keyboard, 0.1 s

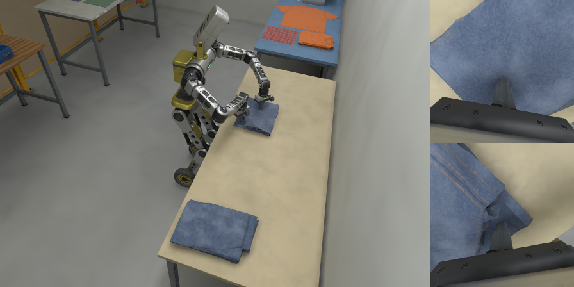R 236 1384 1581, 1 100 0, -80 0 -61, 0. L 400 1378 1728, 1 100 0, -88 0 -48, 0. Base. Camera 2205, 3 72 70, 100 -4 0

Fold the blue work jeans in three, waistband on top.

R> d2 s4 q2 L> a3 w1 q2
